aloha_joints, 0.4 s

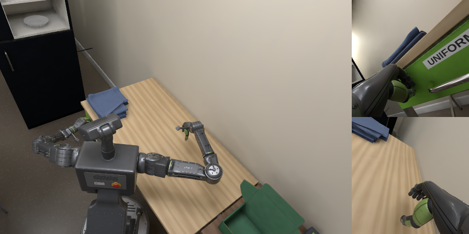R joints 66 103 -57 122 92 -59 12, 372 -418 990, 0 0 -100, 99 17 -1, 57, tips 15 10 125, 21 83 125, 4 83 125, -12 84 121, -27 86 109. L joints 44 49 -81 57 37 40 31, 594 294 730, 62 -42 -67, -55 38 -74, 4, tips 15 -37 124, 21 -56 125, 4 -57 125, -13 -57 122, -28 -59 110. Torso joints 365. Base. Camera -652 -202 2217, 69 -9 -72, 2 -99 14
[0.768, 0.860, -1.409, 1.003, 0.652, 0.693, 0.536, 0.05, 0.015, -0.037, 0.124, 0.021, -0.056, 0.125, 0.004, -0.057, 0.125, -0.013, -0.057, 0.122, -0.028, -0.059, 0.110, 1.150, 1.804, -0.995, 2.121, 1.610, -1.033, 0.211, 0.60, 0.015, 0.010, 0.125, 0.021, 0.083, 0.125, 0.004, 0.083, 0.125, -0.012, 0.084, 0.121, -0.027, 0.086, 0.109, 0.365, 0.000, 0.000, 0.000]

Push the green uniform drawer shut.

[0.669, 0.890, -1.231, 1.065, 0.501, 0.629, 0.607, 0.62, 0.015, -0.008, 0.125, 0.021, -0.097, 0.124, 0.004, -0.084, 0.126, -0.013, -0.080, 0.122, -0.028, -0.086, 0.110, 1.150, 1.805, -0.998, 2.121, 1.609, -1.029, 0.210, 0.60, 0.015, 0.010, 0.124, 0.021, 0.083, 0.125, 0.004, 0.083, 0.125, -0.012, 0.084, 0.121, -0.027, 0.086, 0.109, 0.366, 0.000, 0.000, 0.000]
